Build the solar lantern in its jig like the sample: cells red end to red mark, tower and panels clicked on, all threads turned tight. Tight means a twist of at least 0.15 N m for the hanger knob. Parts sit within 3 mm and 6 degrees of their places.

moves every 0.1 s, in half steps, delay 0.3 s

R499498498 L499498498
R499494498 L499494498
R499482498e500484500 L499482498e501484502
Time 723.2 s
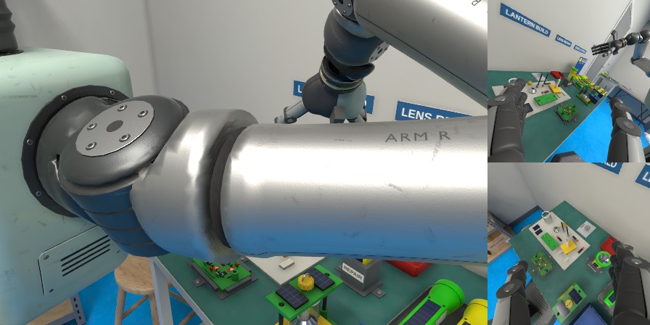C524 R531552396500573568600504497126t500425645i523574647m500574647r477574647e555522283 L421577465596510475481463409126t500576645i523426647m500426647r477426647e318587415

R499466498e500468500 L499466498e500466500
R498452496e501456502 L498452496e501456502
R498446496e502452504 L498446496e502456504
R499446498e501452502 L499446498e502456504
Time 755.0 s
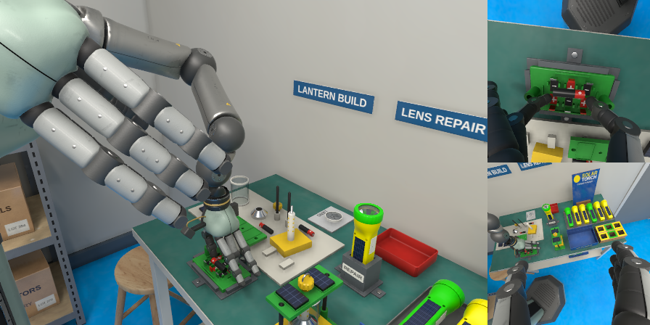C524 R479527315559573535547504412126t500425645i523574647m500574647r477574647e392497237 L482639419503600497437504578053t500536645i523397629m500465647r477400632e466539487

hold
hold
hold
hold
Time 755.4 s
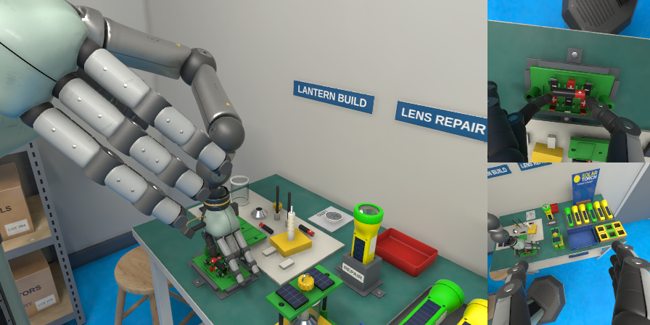C524 R479527315559573535547504412126t500425645i523574647m500574647r477574647e392497237 L482639419504600497437504578053t500536645i523397629m500466647r477400632e466539487

hold
hold
hold
hold
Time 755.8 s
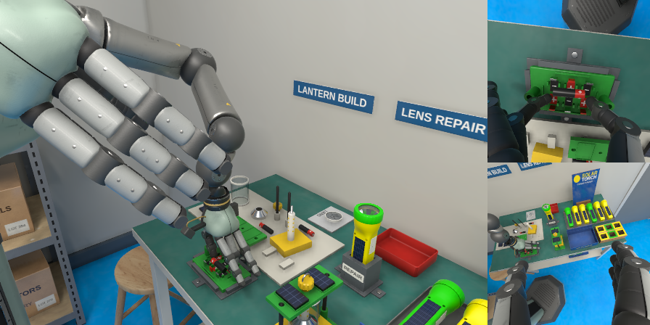C524 R479527315559573535547504412126t500425645i523574647m500574647r477574647e392497237 L482639419504600497437504578053t500536645i523397629m500466647r477400632e466539487

L497502499501500502500
L496502500
L496502500501500502500
Lt500499500
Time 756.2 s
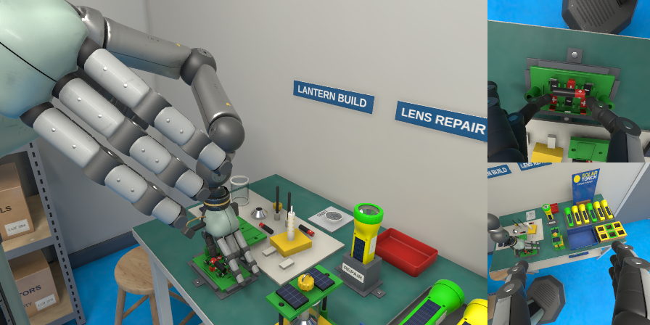C524 R479527315559573535547504412126t500425645i523574647m500574647r477574647e392497237 L482639419503600497437504578053t500536645i523397629m500465647r477400632e466539486

Lt500499500
Lt500499500
L498502501503500501500t500498500m500501500r500497497
Lt500495500m500505500
hold
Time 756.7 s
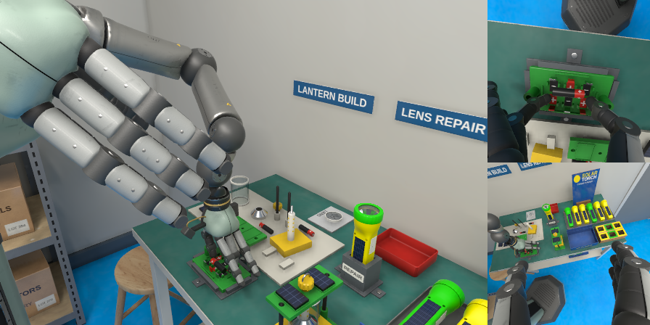C524 R479527315559573535547504412126t500425645i523574647m500574647r477574647e392497237 L482639419503600497437504577053t500536645i523397629m500465647r477400632e466539486

Lt500495500m500505500r500497497
Lt500495500m500505500
Lt500495500m500505500
Lt500495500m500505500
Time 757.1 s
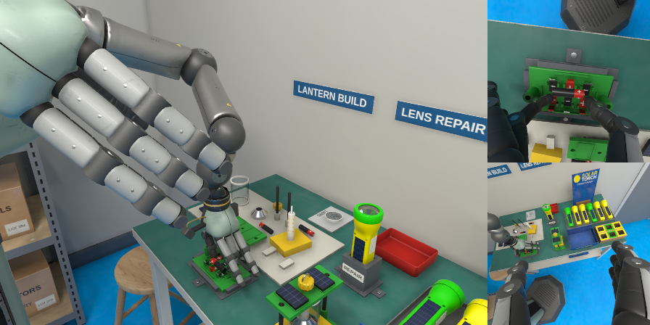C524 R479527315559573535547504412126t500425645i523574647m500574647r477574647e392497237 L482639419502600499437502577046t500533645i523397629m500469647r477401632e467539486

Lt500495500m500501500
Lt500497499i500501501m500504499r500497497
Lt500495499i500506505m500508498r500501500
Lr500503503
Lt500494499i500506505m500508499r500504503
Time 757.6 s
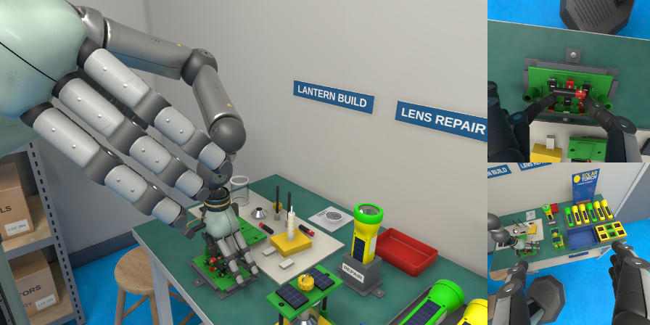C524 R479527315559573535547504412126t500425645i523574647m500574647r477574647e392497237 L482639419502600499437502577040t500530645i523397629m500473647r477401632e467539485

Lt500494499i500506505m500505499r500503502
Lt500494499i500506505m500504499r500503502
L497500499t500494499i500507505m500504499r500505503
Lr500505503
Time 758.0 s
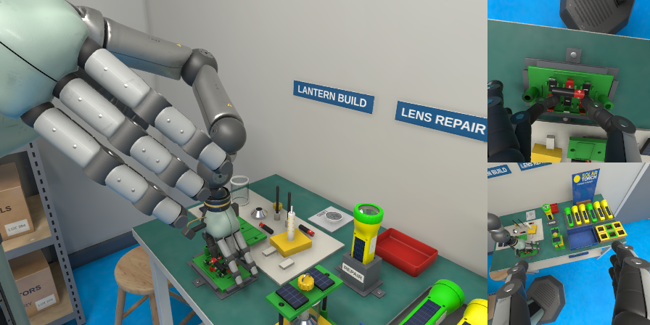C524 R479527315559573535547504412126t500425645i523574647m500574647r477574647e392497237 L482639419502600499437502577029t500527644i523403634m500480645r477406636e467539485

L496500500t500495499i500503502r500505503
L495500503i500503502m500503500r500505503
L495500503i500503502m500503500r500505503
L495498503t500496500i500502501
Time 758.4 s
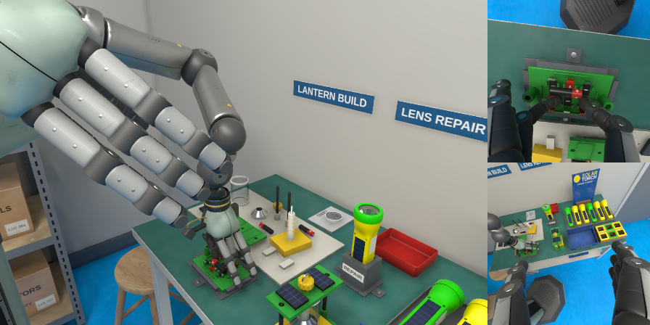C524 R479527315559573535547504412126t500425645i523574647m500574647r477574647e392497237 L482640419502600499437502577023t500524644i523411639m500483644r477411639e467539486

Lm500504500r500503501
Lt500496499i500501500m500504499r500502501
Lt500496499i500502501m500504499r500502501
Lt500496499i500503501m500504499
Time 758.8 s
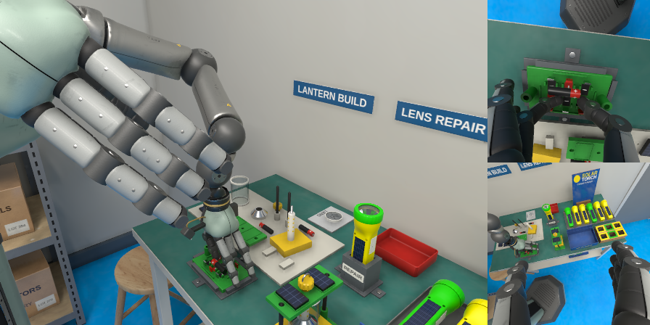C524 R479527315559573535547504412126t500425645i523574647m500574647r477574647e392497237 L482639420502600499437502577019t500521644i523413641m500484645r477416642e466539486

hold
Lt500498500i500497498m500501500r500495497
Lt500500501i500488493m500496501r500486492
L495500503t500502501i500487491m500493502r500484490
L494500505i500487491m500493502r500487491
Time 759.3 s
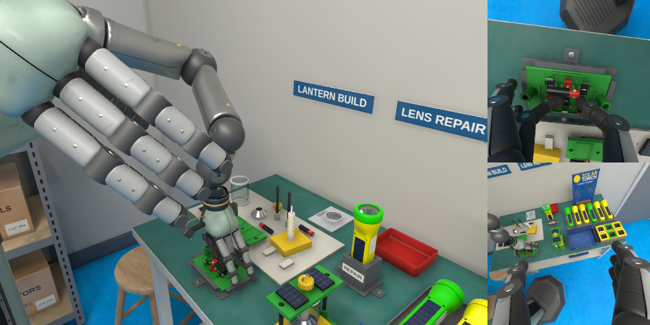C524 R479527315559573535547504412126t500425645i523574647m500574647r477574647e392497237 L482639420502600499437502577015t500520644i523416642m500487645r477417643e466539486

L492500506t500502501i500491492m500493502
L494500505t500503501m500493502r500496496
L496498506r500496496
L500496504i500496496m500495502
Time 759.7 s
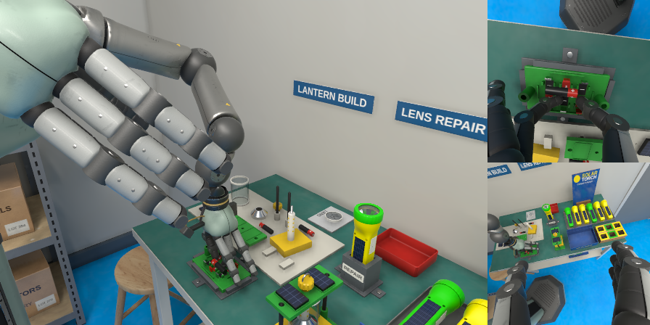C524 R479527315559573535547504412126t500425645i523574647m500574647r477574647e392497237 L481639421502600499437503577020t500521645i523399631m500482646r477401633e466539487

L501492502i500496496e504490500
L503486501t500500499i500496496
L502488499m500502499
Lt500499500m500503499
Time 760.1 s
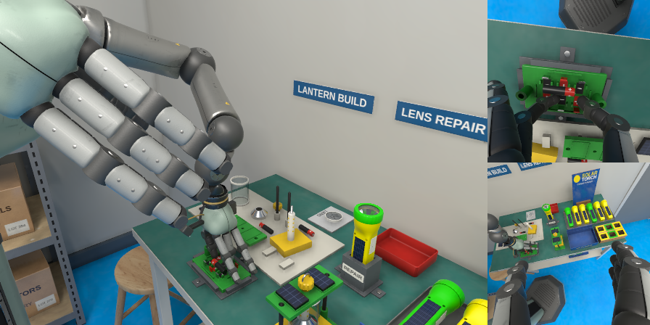C524 R479527315559573535547504412126t500425645i523574647m500574647r477574647e392497237 L481639421502600499437502577028t500523645i523401632m500477648r477401633e466538488

L498498501
Li500496496
hold
hold
L497494499501500497500t500503500m500497500
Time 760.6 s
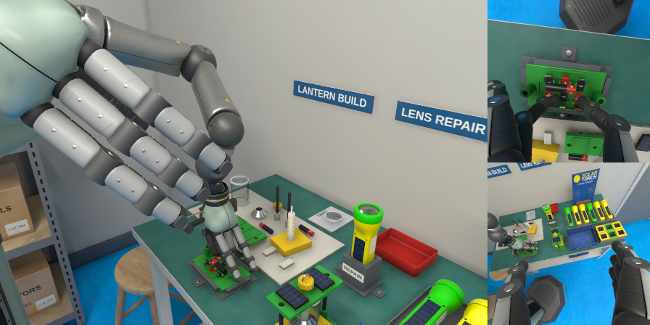C524 R479527315559573535547504412126t500425645i523574647m500574647r477574647e392497237 L481637421502600499437502577025t500522645i523402633m500479647r477401633e466537488

L498490496503500496500t500507500i500496496m500494500
L496488493507502492500t500510500m500491500
L495490489509504487500t500511500m500490500
L492494484512504483500e529498455
L492498484515504481500i500496496e540490440
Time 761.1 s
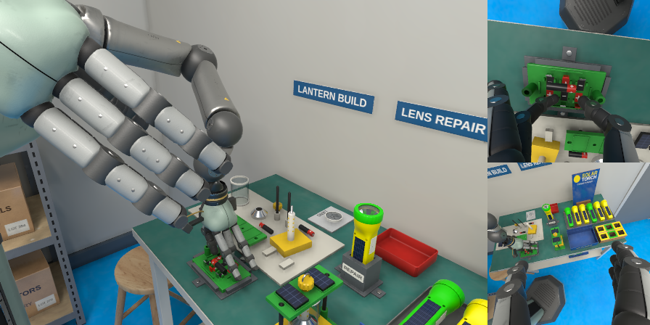C524 R479527315559573535547504412126t500425645i523574647m500574647r477574647e392497237 L481636420505600501437502578035t500527645i523402633m500474647r477401633e467537486

L495500485514502484500e538492437
L495500489512502488500e527496446
L495502494506502490500e519494462
L498504496504502494500i500496496e514492473
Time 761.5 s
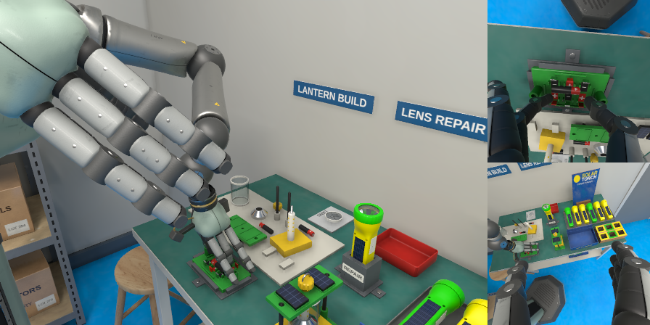C524 R479527315559573535547504412126t500425645i523574647m500574647r477574647e392497237 L481635417518598510440503580049t500534645i523402633m500467647r477401633e474536475

L497506499
L498506501e506492490
hold
hold
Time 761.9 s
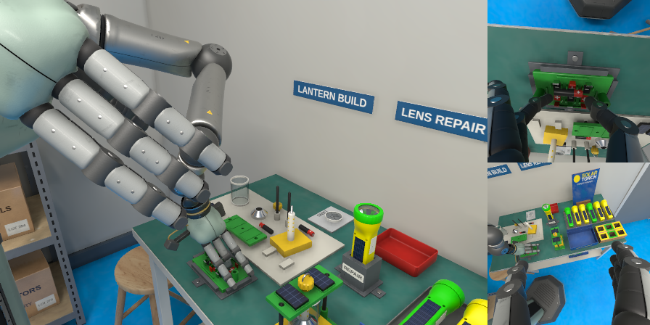C524 R479527315559573535547504412126t500425645i523574647m500574647r477574647e392497237 L480636416523596514441502580049t500535645i523403634m500467647r477401633e477535469

Li500496497
hold
hold
Li500496496
hold
